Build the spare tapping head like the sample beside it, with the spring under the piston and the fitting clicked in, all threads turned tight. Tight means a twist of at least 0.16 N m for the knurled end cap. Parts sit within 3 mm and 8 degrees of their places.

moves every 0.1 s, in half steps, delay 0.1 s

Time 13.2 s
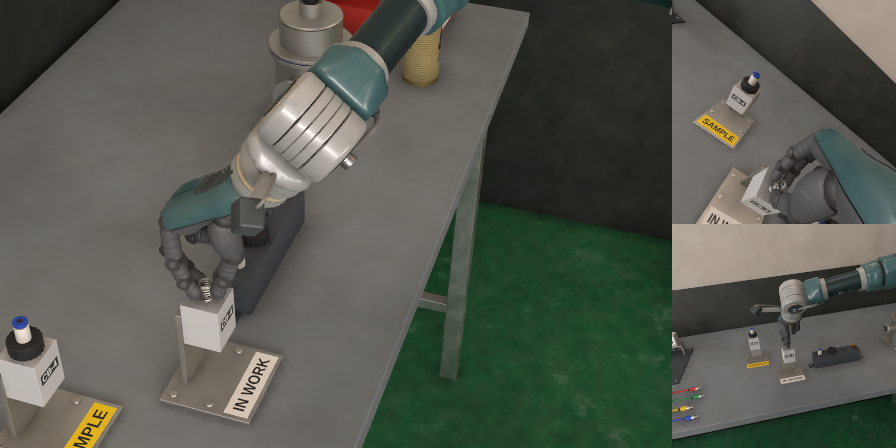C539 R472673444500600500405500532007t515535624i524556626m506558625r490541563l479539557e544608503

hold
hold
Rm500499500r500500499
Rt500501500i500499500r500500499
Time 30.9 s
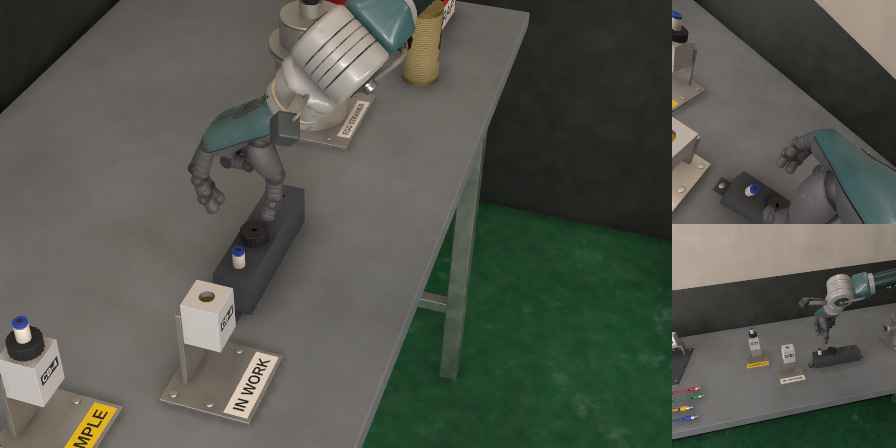C539 R479675480500600500405500532045t515517624i524576625m507577625r490540566l479539560e561608530

R510538520
R503528503
R501512498
hold
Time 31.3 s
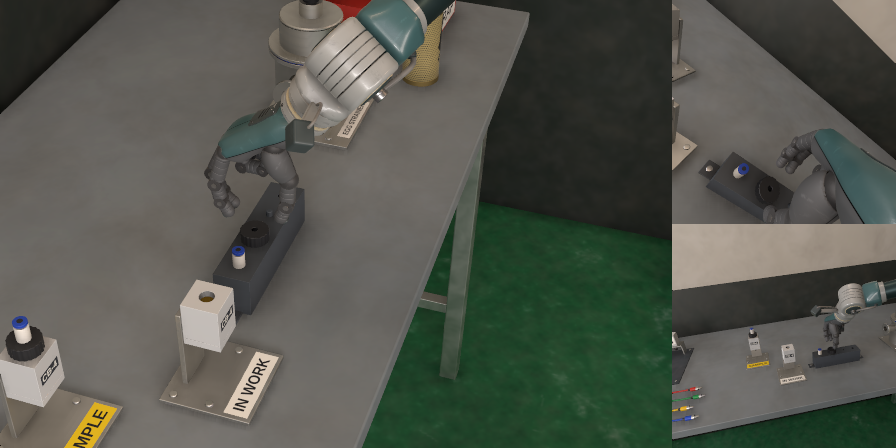C539 R482683486500600500405500532045t515517624i524576625m507577625r490540566l479539560e565612533

hold
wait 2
R503516499
R502532501
R504540501
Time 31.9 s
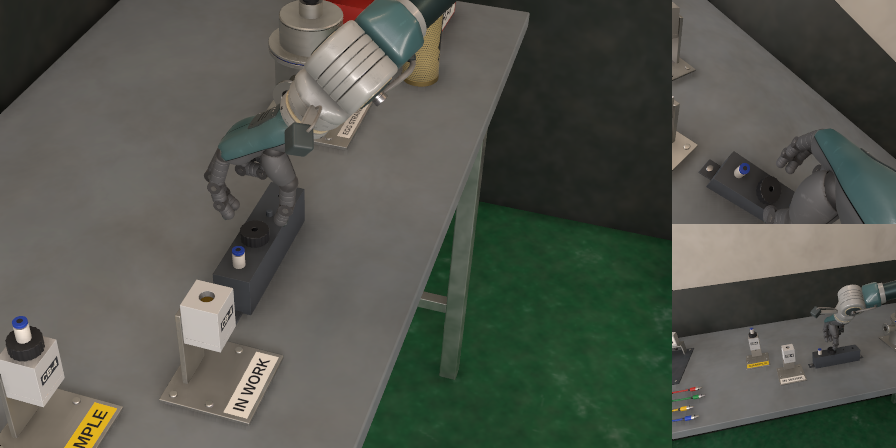C539 R482684486500600500405500532045t515517624i524576625m507577625r490540566l479539560e565612533

R503532499
R501520498
hold
hold
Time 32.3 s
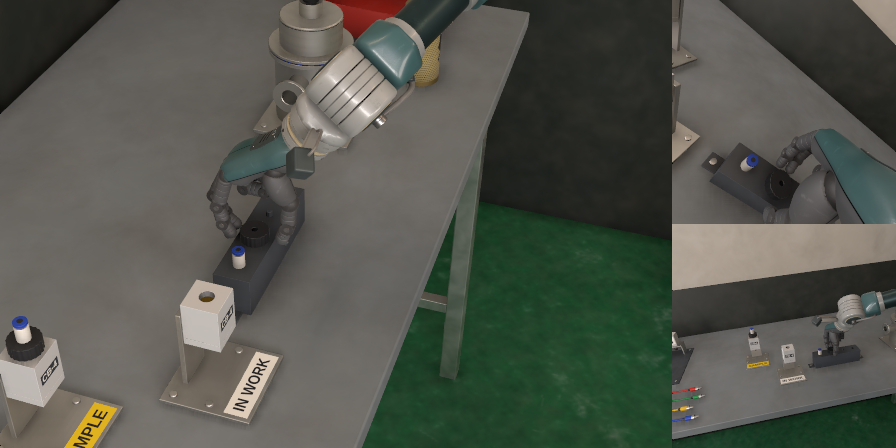C539 R482691487500600500405500532045t515517624i524576625m507577625r490540566l479539560e564615533

R503498497
hold
Rt500505500i500495500m500495500
hold
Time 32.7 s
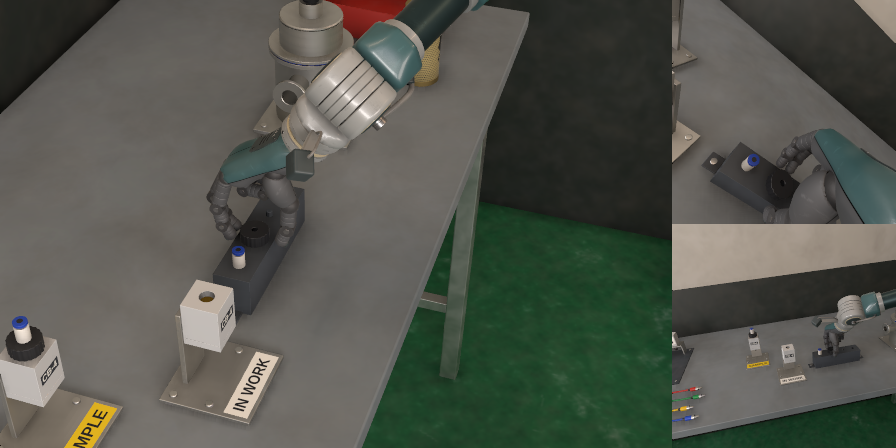C539 R482691487500600500405500532045t515517624i524576625m507577625r490540566l479539560e564616533

Rt500505500i500495500m500495500
Rt500504500i500495500m499500500
Rt500504500i500495500
Rt500504500i500499500
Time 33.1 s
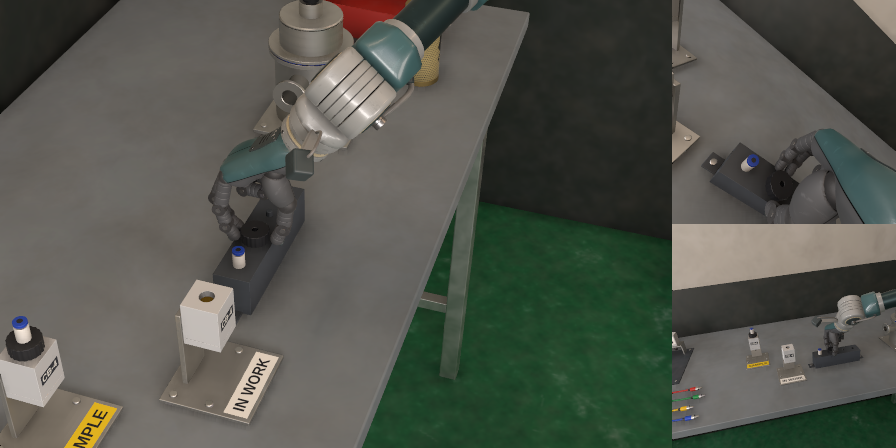C539 R482691487500600500405500532034t515522625i524571626m506573626r490540566l479539560e564615533

Rt500505500
Rt500505500m501500500
Rt500501500i500497500m501499500
Rt501509497i499492498m500494498r500500498l500500498
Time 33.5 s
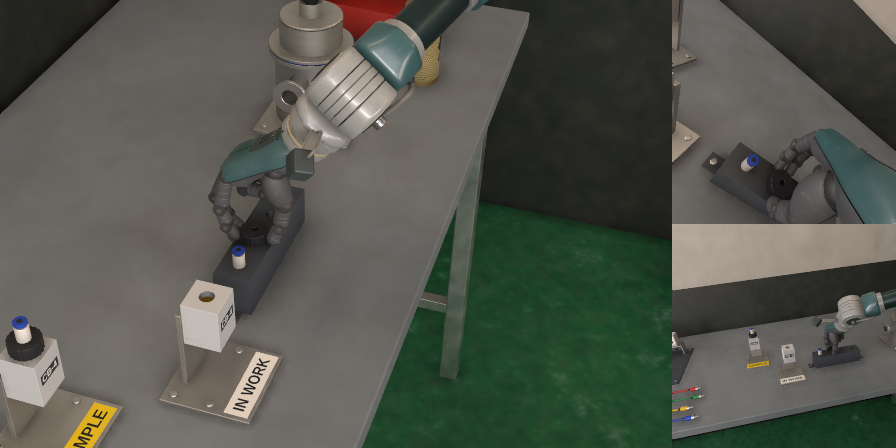C539 R482691487500600500405500532030t515527625i524571626m506574625r490540566l479539560e564615533

Rt502520493i499486496m499489496r500500497l500500497
Rt503526490i498483495m499486495l501500497
Ri498483495r500500497l501501497
Rr500500497
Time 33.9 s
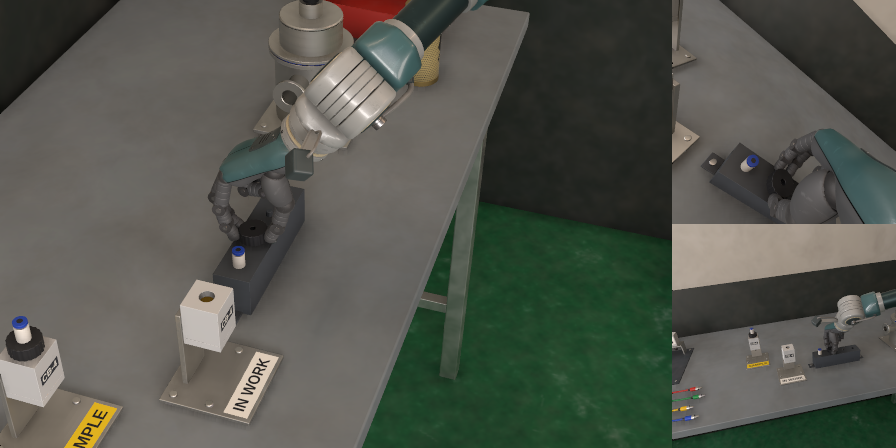C539 R482691487500600500405500532025t515530623i524571626m506571624r491540563l479539557e564615533

Ri498481495m500490497l500500498
Rr499500497l500500498
hold
R503498499t502523492r500501497l500501498
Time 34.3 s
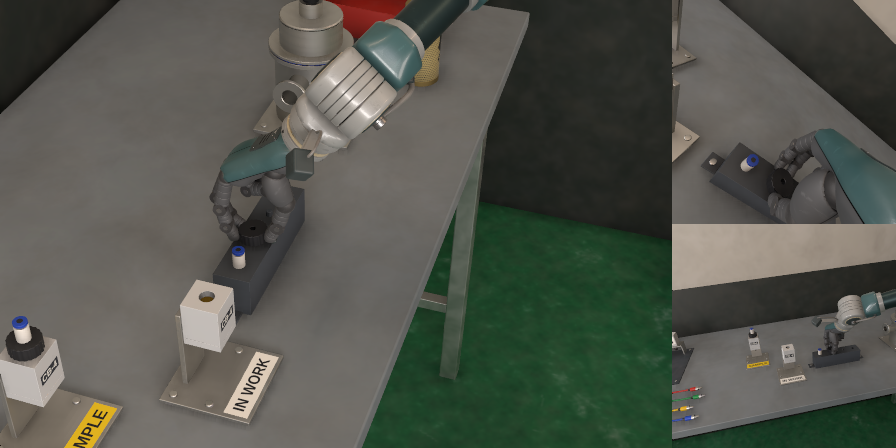C539 R482691487500600500405500532025t516530623i524571626m506571624r490540560l479540554e564615533

R503486499500498500500
R501472496500494500500
R502452494499486502500r500501498l500501499e508474507
R500442487502476501500t501517495i497487496m500493498
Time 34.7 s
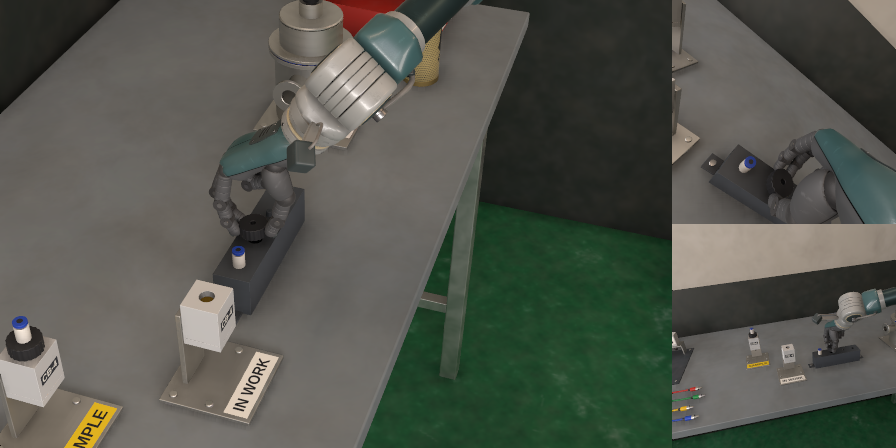C539 R482687487500600500405500530025t515530624i525569626m506570625r490541558l479540552e565614533

R495440466500468500500t501516495m500494498r499501499l500501499
R491446443500464500500t502517495r499501499
R487454425500462500500i498488497
R487458419500462500500
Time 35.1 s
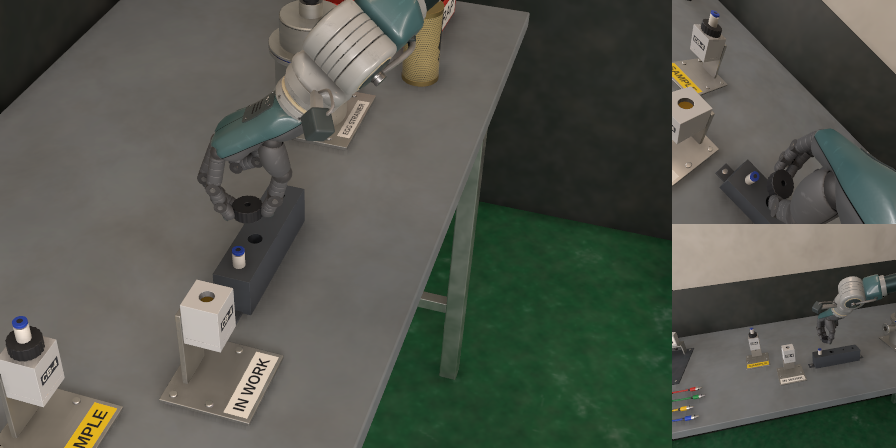C539 R480676479500600500400500508025t514529624i524569626m506570624r490542556l478542551e565609533

R485462416500462500500
R485462418499462502500
R485468416499462502500
R485474416499462502500
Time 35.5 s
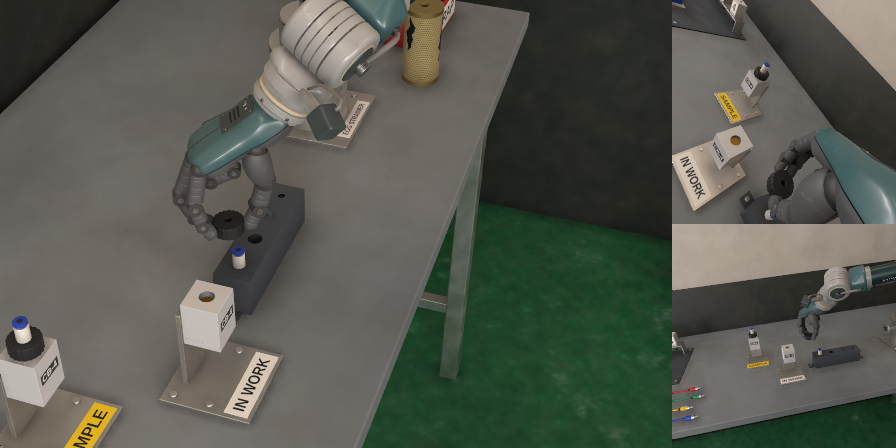C539 R477669463500600500402500482026t514529624i524569626m506570624r490542556l478542551e559605527

R487486419500464500500
R489498424500468500500
R492512446500478500500
R496522469
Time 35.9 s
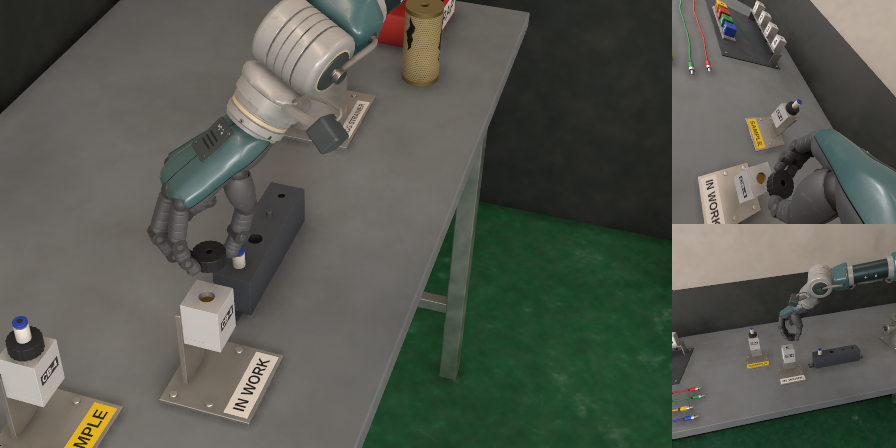C539 R473667447500600500409500459026t514529624i524569626m506570624r490542556l478542551e553606518

R500520487500496500500
R502510494
R503502499499500502500
hold
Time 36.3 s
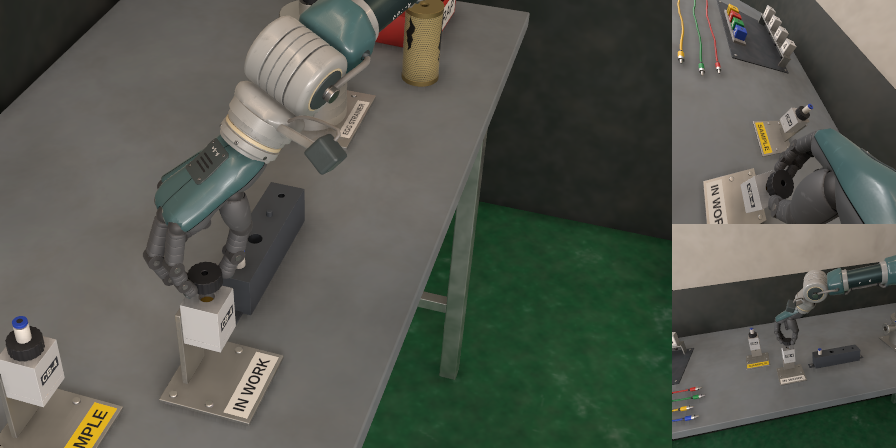C539 R473670445500600500410500456026t514529624i524569626m506570624r490542556l478542551e551608516

R503500499
Rt504518495m501495499r500501500
hold
R501502496501500498500
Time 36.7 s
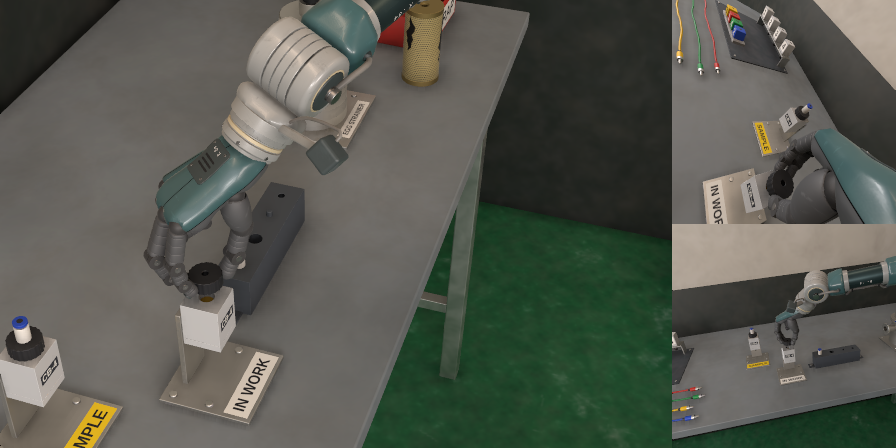C539 R473670445499600500410499456026t515529624i524569626m506570625r490543556l478542551e551608516

R502508494
R501510492503500499500
R502510494e496498492
R501508496t502519494i498487496m500494498
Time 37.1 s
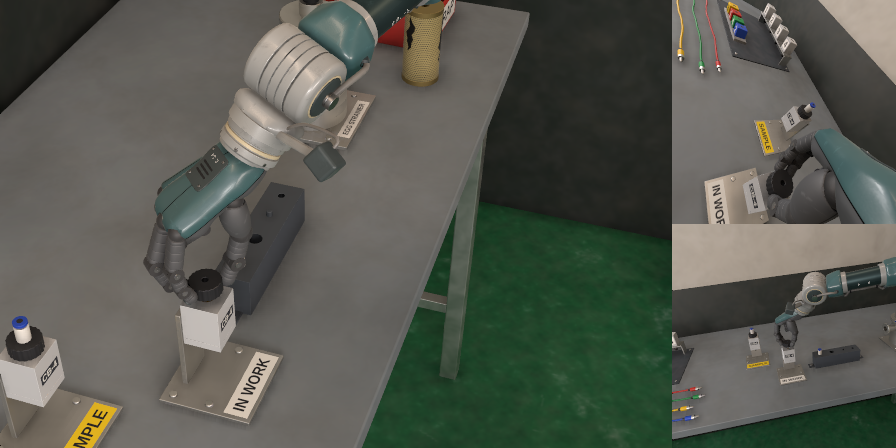C539 R473672444501600501410501456026t515529624i524569626m506570625r490543556l478542551e550609515

R503506499
R503504497500516500500t503520493i499489497m500493498
R501502496501544498500
R501502496501566498500
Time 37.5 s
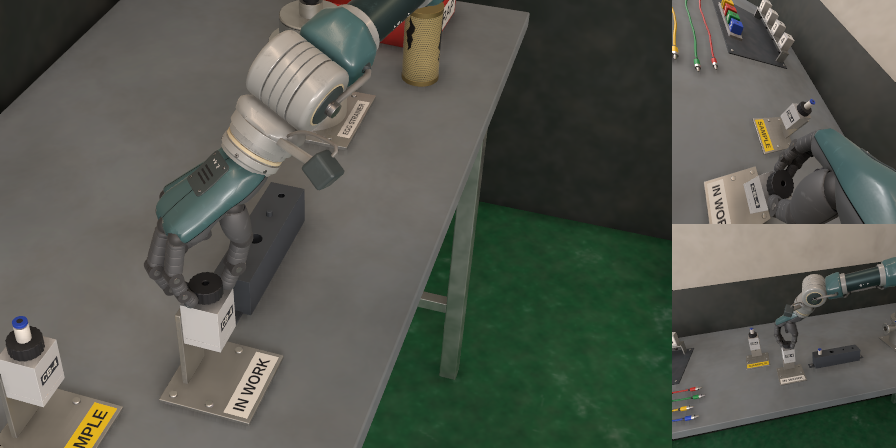C539 R473673444500600501407501463025t515529624i524569625m506570625r490543556l478542551e550608514

R501502496500574500500t503523492i498488497m500492498
R501502496500576500500t504526490i498486496m500491497
R501502496501576498500
R501502496503560499500
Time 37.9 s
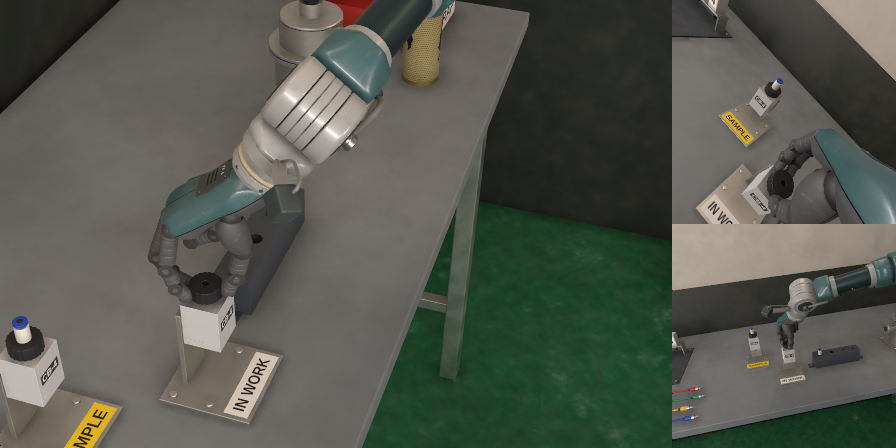C539 R473673444501600499401501512025t514529624i525568625m506570624r490543556l478542551e547605508

R501502496503532499500i497486496
hold
hold
Rt504520493i498489497m500493498
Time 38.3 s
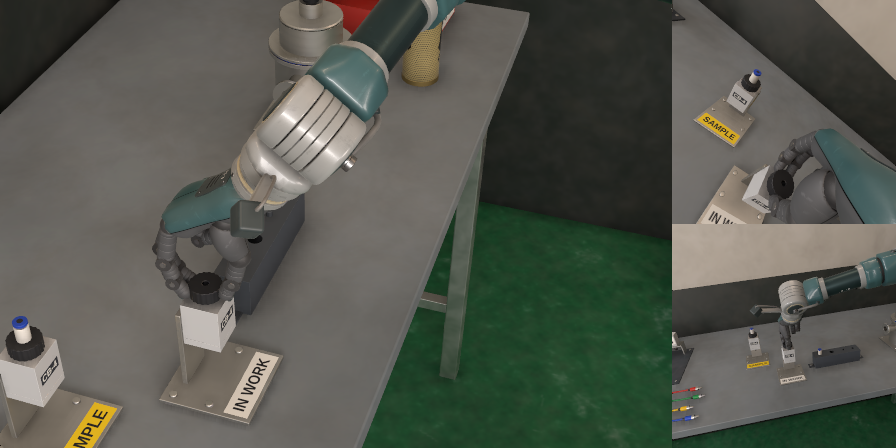C539 R473673444501600500405501533025t514529624i524568625m506570624r490543556l478542551e544605502

Rt501507498i499496499m500498499
Rt500499500i500501500m500501500
Rt500499500m500501500
Rt500499500i500502500m500502500
Rt500499500i500502500m500502500
R503498499500500500500t500493500i500506500m500506500r500499501l500499501
R503498499t501490500i500507500m500508501r500500503l500500503
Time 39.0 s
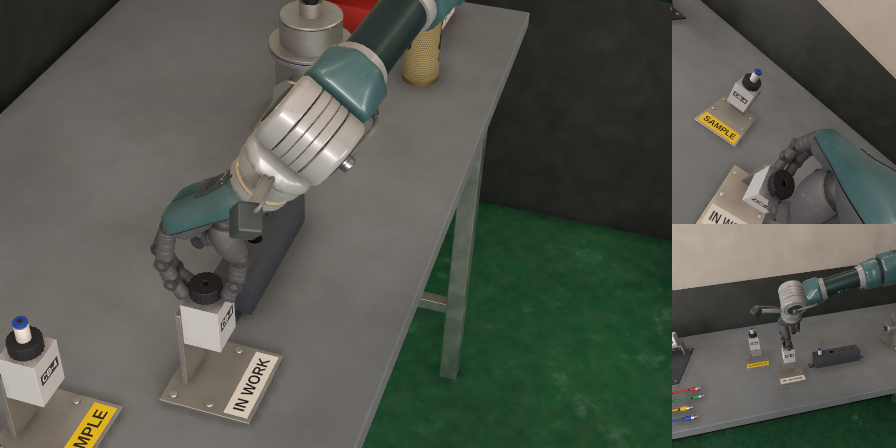C539 R473673444501600500405501532030t514526624i525571625m506573624r490543556l478542551e544605502

Rt501492500i499504500m500505501r500499504l500499504
Rm500500501r500497505
Rm500497500r500497504l501497504
Rr500498503l501498503
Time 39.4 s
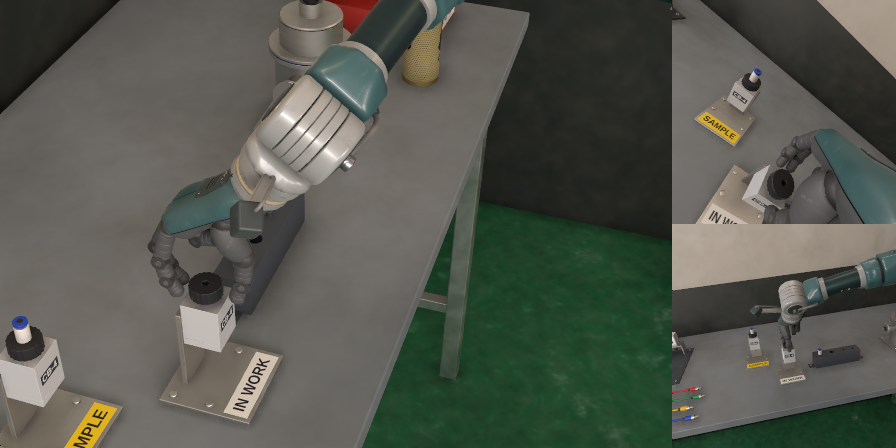C539 R473673444501600500405501533046t515517624i524577625m506579625r490541561l478541555e544605502

Rm500499500r500500502l501499503
R501498498r500500502
R500496494
R497494471499500502500r500501501
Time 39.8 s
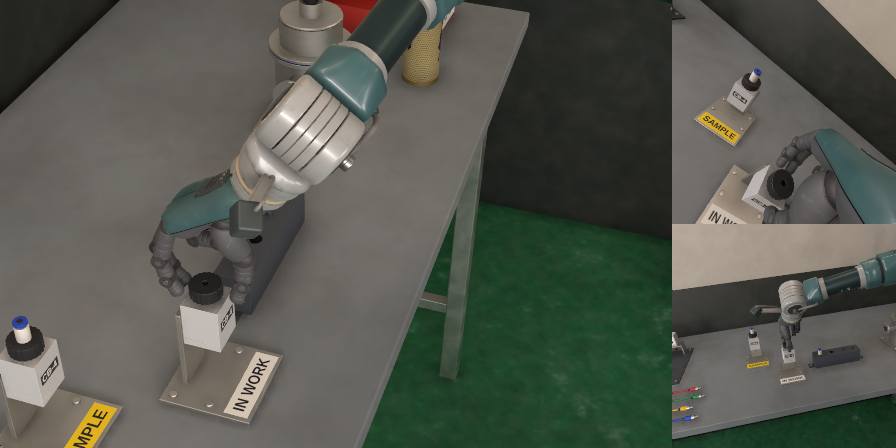C539 R473673444501600500405501533045t515517624i524577625m506577625r490539565l479539559e544605502

R495494454r500501501
R507496464501500503500
R522498493
R527498525
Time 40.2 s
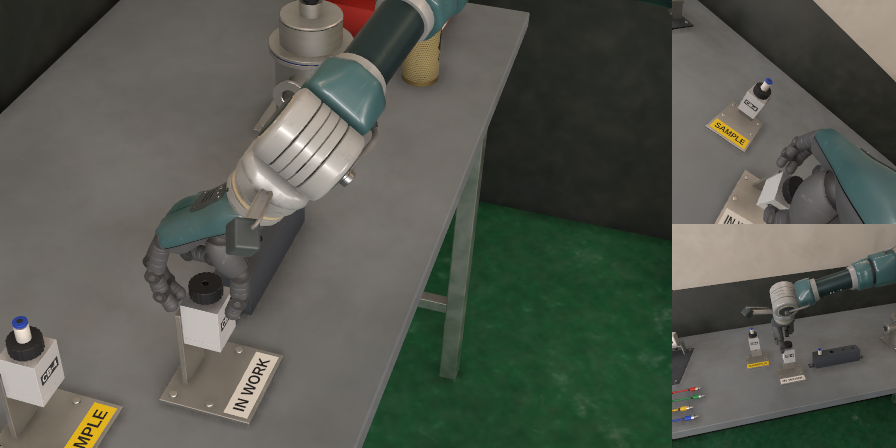C539 R473672438500600500405500532045t515517624i524577625m506577625r490540566l479539559e543605497

R525498543
R527500548
R537500539m498491498
R549502518
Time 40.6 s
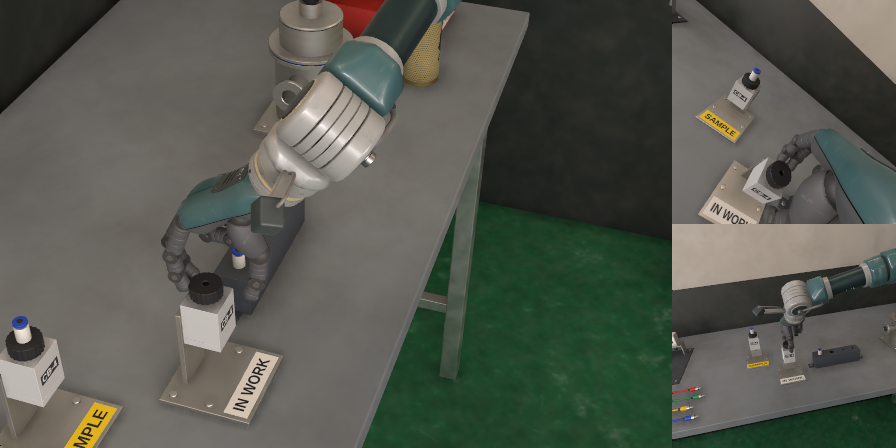C539 R477672445499600500405499532050t515517624i525585626m506579626r490540566l479539559e546604504

R556502492i498488500m500498500
R553500459i499485500m501501501
R537500433i501484499
R497500420m500501500
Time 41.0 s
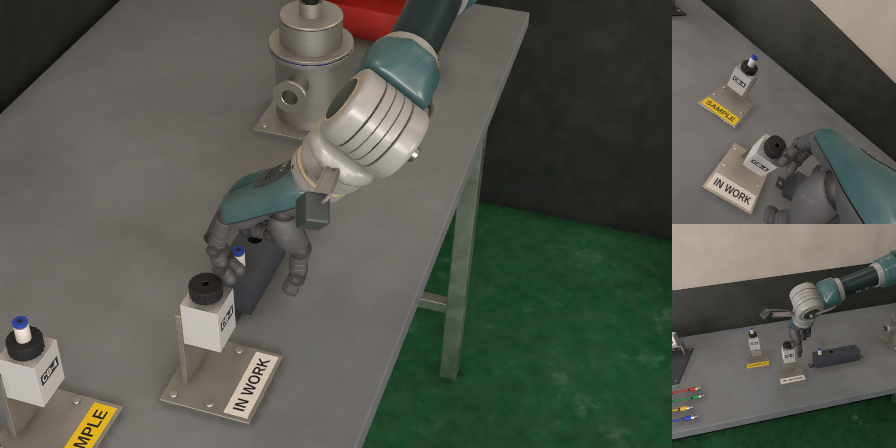C539 R487672444499600500406499533044t515516624i522575626m506576625r490540566l479539559e548602508

R461502431i501502500
R435500462i500505501
R432500495i500505501
R456500527
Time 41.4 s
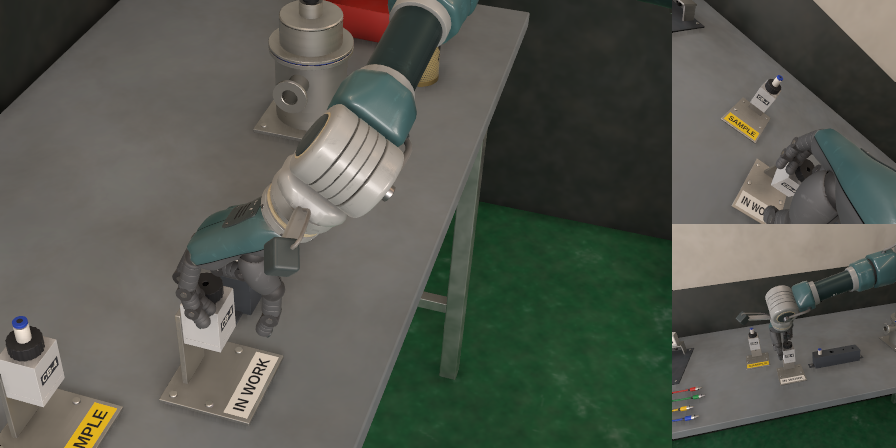C539 R478672432500600500405500533044t515517624i523575625m506577625r490540566l479539559e542604496

R489498543
R511498551
R520498550
R530500547
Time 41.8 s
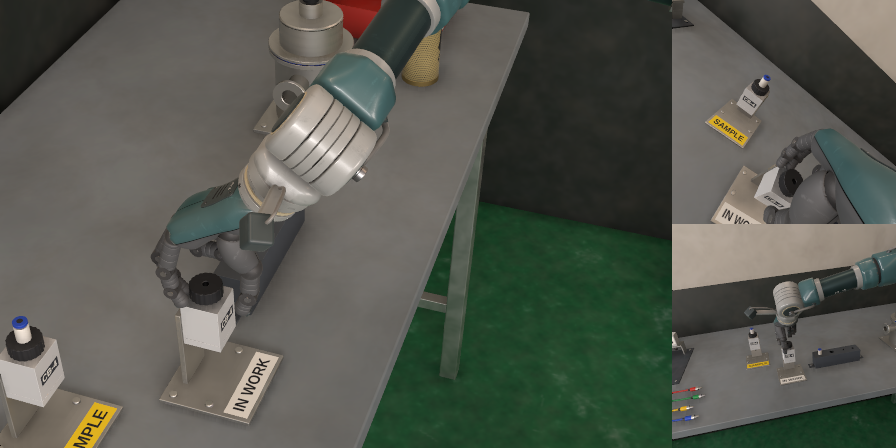C539 R475672440500600500405500532048t515517624i523577626m507582626r490540566l479539559e544605500

R540500538m499492499
R549500518i499493499m499493499
R555500494i498487499m500498500
R551500459i499485499m500501500
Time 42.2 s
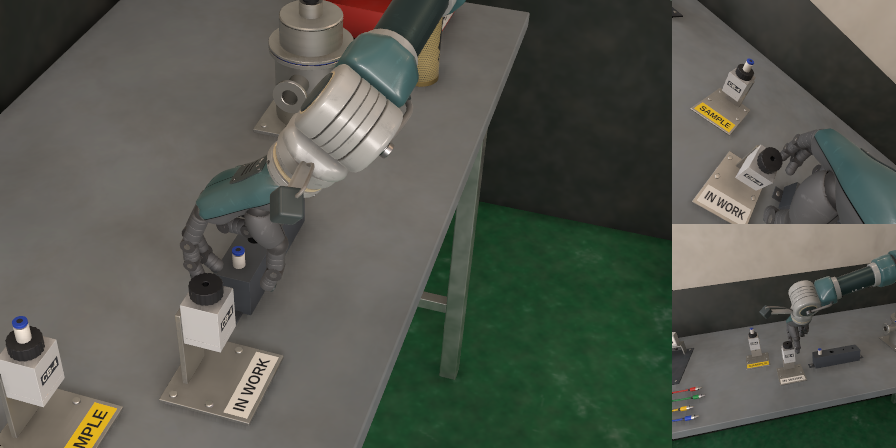C539 R481672448499600500406499533049t515516624i523587626m506575625r490540566l479539559e547603508

R538500431i501485498
R499500419i502494499
R461502431i501502500
R435500462i500505501
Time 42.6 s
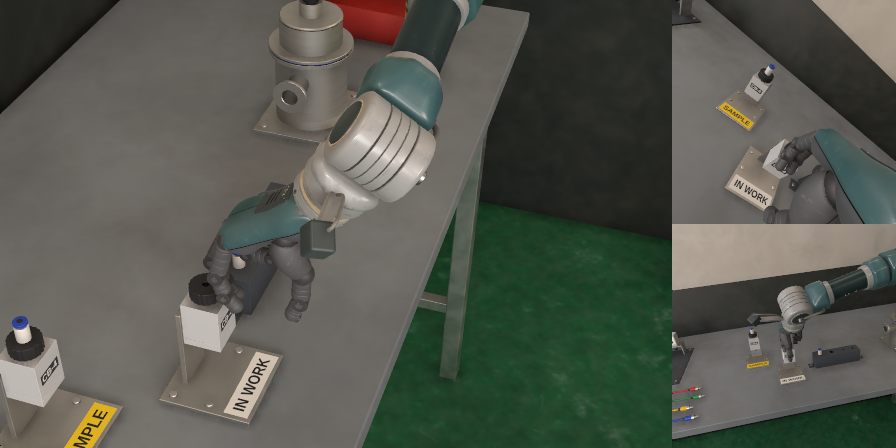C539 R485672435500600500405500533042t515516624i524571624m506576625r490540566l479539559e545603502

R432500495
R459498526i500502501
R491498543
R511498551
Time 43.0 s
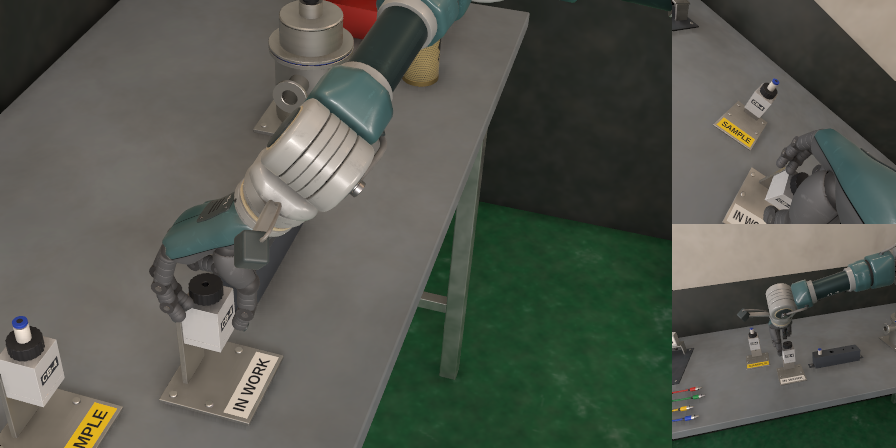C539 R474673435500600500405500533045t515517624i524576625m506576625r490540566l479539559e542605495

R518500551
R528500546
R540500538m499492499
R551500518m499493499
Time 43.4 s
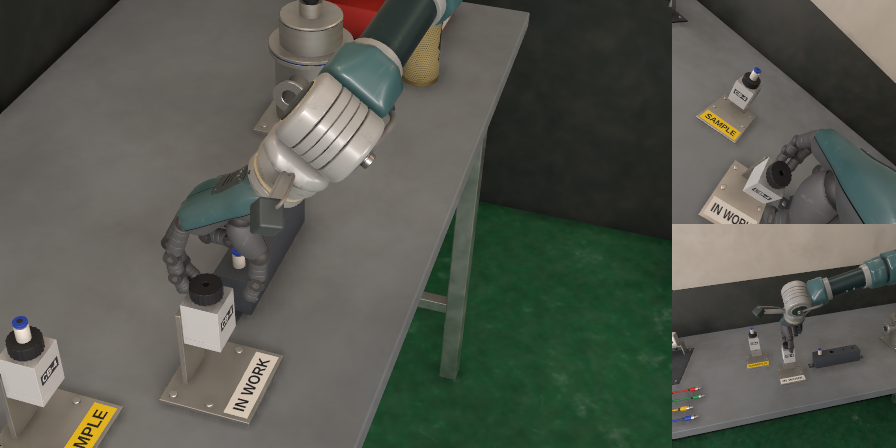C539 R477672445499600500405499532050t515517624i526585626m506579626r490540566l479539559e545604504

R557500495i498488499m500498499
R553500459i499485499m500501500
R535500432i500485499
R497500418i501493499
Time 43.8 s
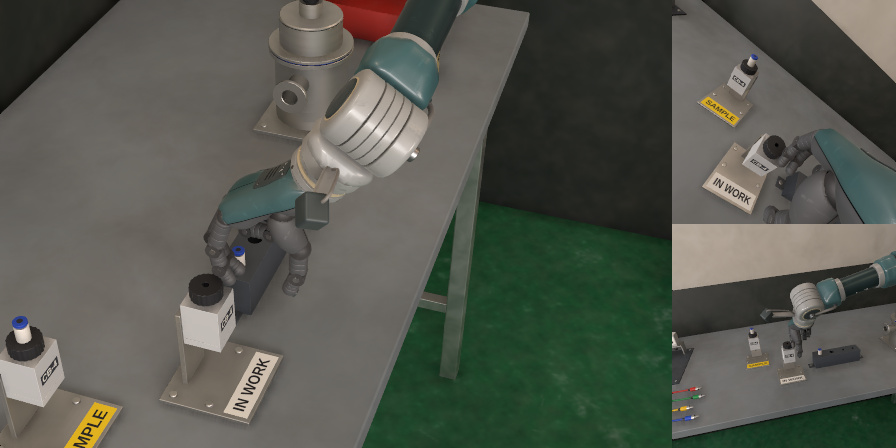C539 R487672444500600500406500533044t515516624i523575625m506576625r490540566l479539559e548603509

R461502431i501502500
R437502462i501505501
R434500495
R457498525
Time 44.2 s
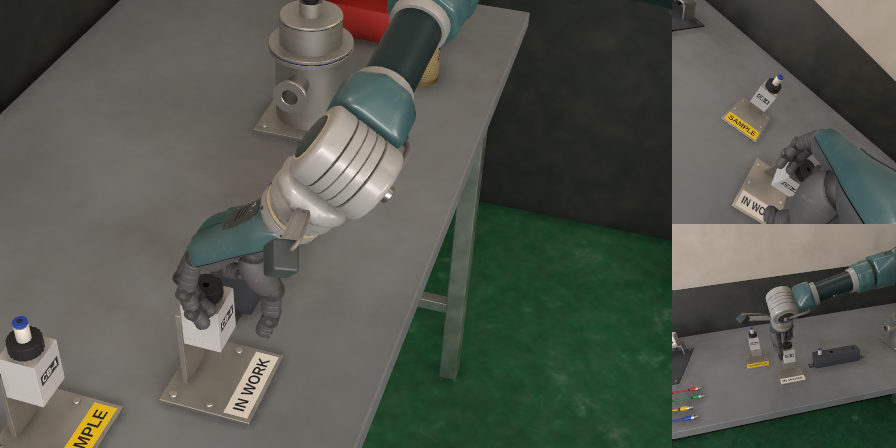C539 R478673432500600501405500533044t515517624i524576625m506576625r490540566l479539559e542605496

R490498541
R512498549
R520498550
R529500549
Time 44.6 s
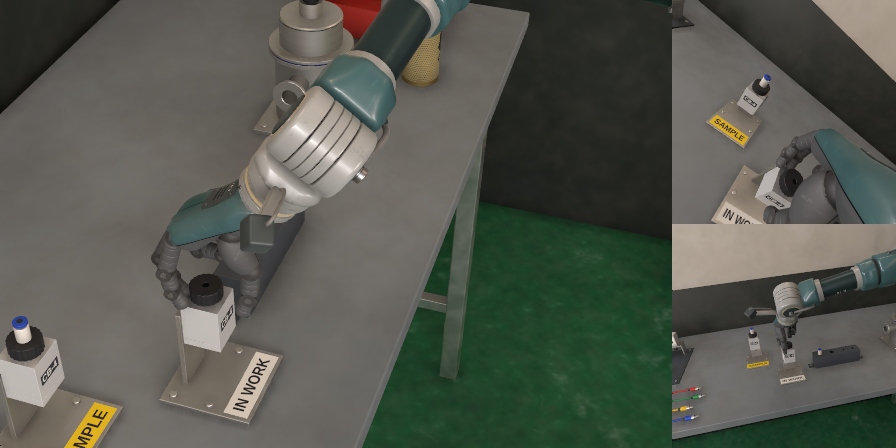C539 R475673440500600500405500532048t515517624i524576626m507583626r490540566l479539559e544605500

R539500539m499492499e517492540
R549500518m500493499e515486529
R553500500i497488499m500498499e509492516
R540502502i498485499m500501500
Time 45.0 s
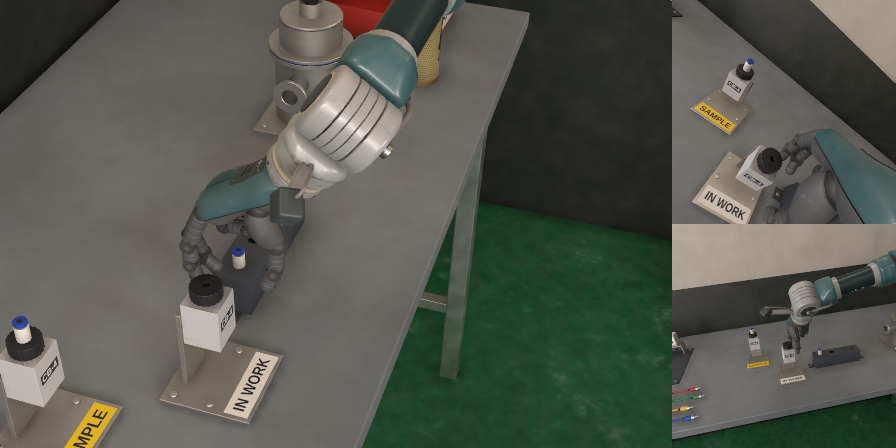C539 R481673448499600500406499533050t515516624i524588626m506575625r490540566l479539559e547603508

R511502517i500485499
R457502525i501496500
R421502514i501502500
R433500474i501504500
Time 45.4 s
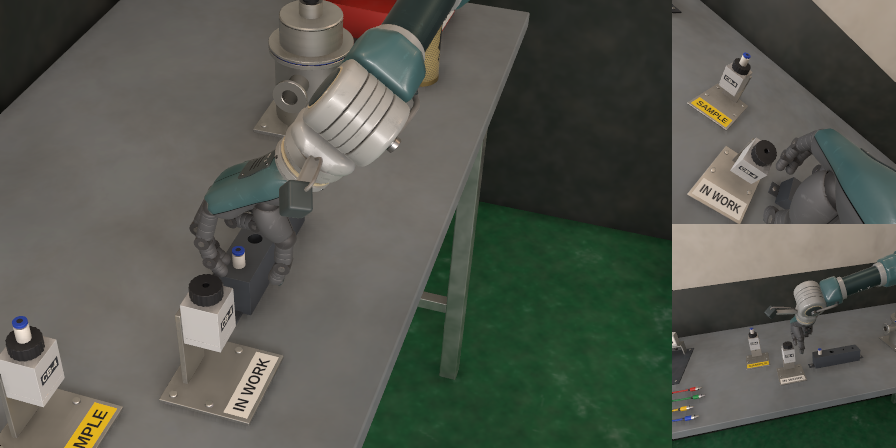C539 R479673451500600500405500533043t515516624i523572625m506577625r490540566l479539559e549603511

R471500445i500504500
R497500450
R504498478
hold
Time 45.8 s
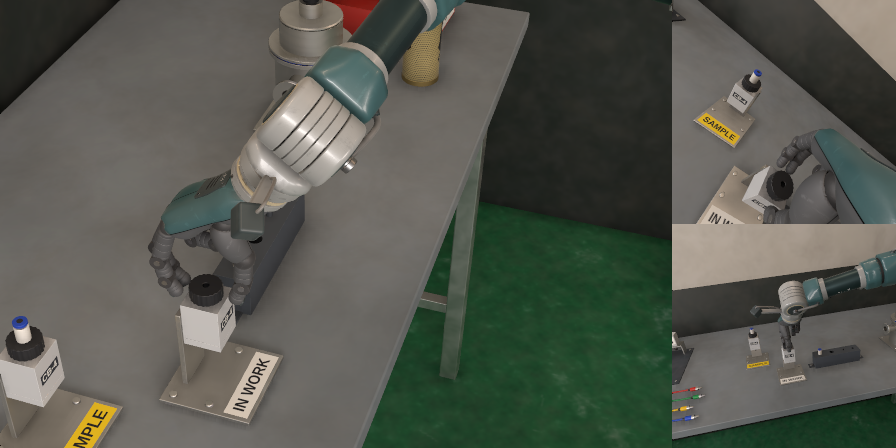C539 R472673444500600500405500533045t515517624i523577625m506577625r490540566l479539559e544605502

hold
hold
R497498471
R496498452
